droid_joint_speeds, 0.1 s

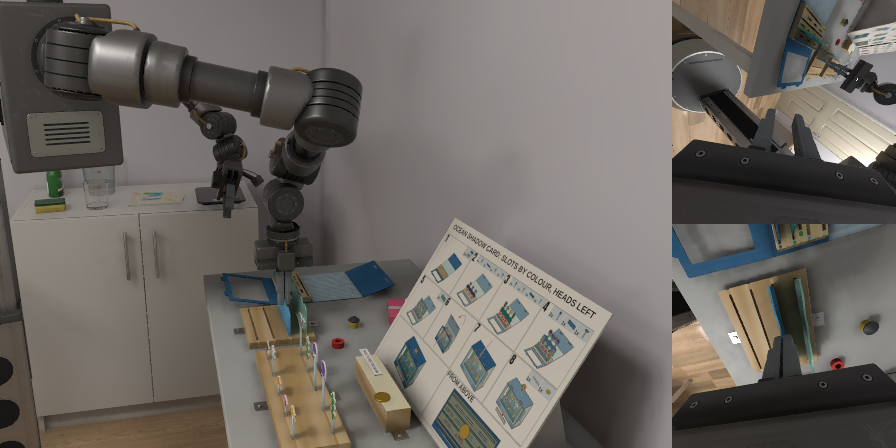R joints 81 29 -121 110 -58 -19 92, 414 -221 66, 0 0 -100, 97 -24 0, 1. L joints 82 43 -125 91 -21 43 -40, 443 188 142, -31 -77 -56, 3 -60 80, 25. Torso joints 875. Base. Camera -69 -1323 602, 46 84 -30, 88 -48 1

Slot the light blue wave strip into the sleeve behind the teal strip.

[0.26, -0.07, 0.10, 0.30, -0.23, 0.14, 0.38, 1.00, 0.02, 0.01, 0.00, 0.02, -0.01, 0.00, 0.01, 0.78, -0.010, 0.000, 0.000, 0.00]
